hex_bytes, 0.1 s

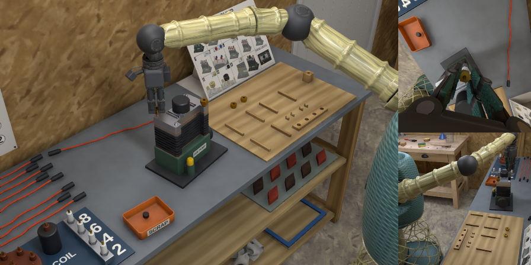R -144 941 1343, 0 100 1, -6 -1 100, 22. Camera 1197, -1 62 79, 100 1 0

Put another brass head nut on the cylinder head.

7F680382E800800800FFF
